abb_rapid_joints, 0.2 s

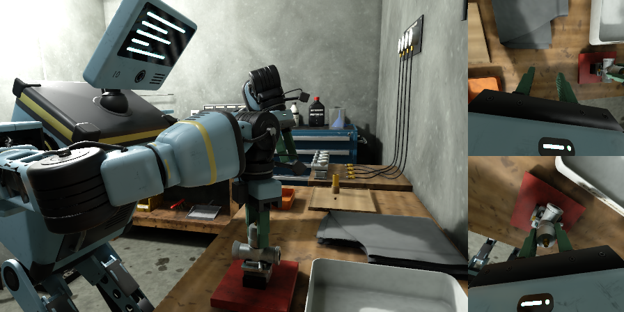R joints 122 22 -80 85 89 -100 -164, 560 -94 109, 0 0 -100, 73 -69 1, 34. L joints 127 36 -68 101 -97 102 53, 558 161 222, 32 -6 -94, -18 -98 1, 44. Torso joints 342. Base. Camera 760 -640 376, -40 90 -18, 91 40 -3
T_ROB_R: MoveAbsJ [122.3,22.0,-80.1,84.9,89.5,-100.2,-163.6], vmax, fine, tool0;
T_ROB_R: g_MoveTo 34.0;
T_ROB_L: MoveAbsJ [127.0,35.6,-68.3,101.0,-96.7,102.1,53.0], vmax, fine, tool0;
T_ROB_L: g_MoveTo 43.6;
Set_torso [342.3];
Set_base [0.0,0.0,0.0];

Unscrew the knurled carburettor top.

T_ROB_R: MoveAbsJ [122.3,21.9,-80.2,84.8,89.4,-100.3,-163.6], vmax, fine, tool0;
T_ROB_R: g_MoveTo 49.0;
Set_base [0.0,0.1,0.0];
